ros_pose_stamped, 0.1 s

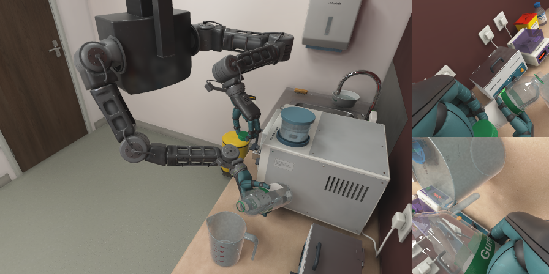R 616 4 175, 95 -1 31, 30 -31 -90, 74, tips 13 3 126, 21 95 127, 4 90 125, -13 90 122. L 471 40 347, 0 0 -100, -100 -3 0, 27, tips 16 -27 124, 24 -69 125, 6 -68 124, -10 -43 56. Base. Camera 923 -544 826, -61 56 -56, 67 74 1
right_pose: {position: {x: 0.6157, y: 0.0038, z: 0.1755}, orientation: {x: -0.471, y: 0.348, z: -0.658, w: 0.474}}
right_gripper: {position: 0.0741}
right_thumb: {thumb_x: 0.0132, thumb_y: 0.0035, thumb_z: 0.1255}
right_index: {index_x: 0.0206, index_y: 0.0954, index_z: 0.1272}
right_middle: {middle_x: 0.0037, middle_y: 0.0898, middle_z: 0.1253}
right_ring: {ring_x: -0.0127, ring_y: 0.0905, ring_z: 0.1216}
left_pose: {position: {x: 0.4707, y: 0.0404, z: 0.3471}, orientation: {x: 0.718, y: -0.696, z: -0.001, w: 0.000}}
left_gripper: {position: 0.0269}
left_thumb: {thumb_x: 0.0158, thumb_y: -0.0266, thumb_z: 0.1240}
left_index: {index_x: 0.0236, index_y: -0.0687, index_z: 0.1247}
left_middle: {middle_x: 0.0057, middle_y: -0.0682, middle_z: 0.1240}
left_ring: {ring_x: -0.0100, ring_y: -0.0433, ring_z: 0.0560}
base: {forward: 0.0000, left: 0.0000, turn_left: 0.000}

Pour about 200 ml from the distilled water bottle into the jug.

right_pose: {position: {x: 0.6167, y: 0.0039, z: 0.1771}, orientation: {x: -0.470, y: 0.349, z: -0.657, w: 0.475}}
right_gripper: {position: 0.0591}
right_thumb: {thumb_x: 0.0166, thumb_y: 0.0341, thumb_z: 0.1236}
right_index: {index_x: 0.0201, index_y: 0.0808, index_z: 0.1293}
right_middle: {middle_x: 0.0044, middle_y: 0.0774, middle_z: 0.1241}
right_ring: {ring_x: -0.0126, ring_y: 0.0847, ring_z: 0.1217}
left_pose: {position: {x: 0.4713, y: 0.0405, z: 0.3472}, orientation: {x: 0.718, y: -0.696, z: -0.001, w: 0.000}}
left_gripper: {position: 0.0122}
left_thumb: {thumb_x: 0.0183, thumb_y: -0.0558, thumb_z: 0.1134}
left_index: {index_x: 0.0222, index_y: -0.0533, index_z: 0.1200}
left_middle: {middle_x: 0.0054, middle_y: -0.0547, middle_z: 0.1186}
left_ring: {ring_x: -0.0100, ring_y: -0.0433, ring_z: 0.0561}
